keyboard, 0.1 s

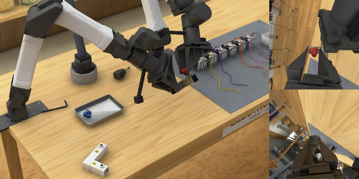R 144 889 1190, 81 58 9, -55 70 45, 25. L 178 829 1223, 9 66 -74, -47 69 55, 36. Camera 986, 1 60 80, 100 -2 0

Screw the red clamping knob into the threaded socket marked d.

R> x10 L> i3 e5 l3 x10
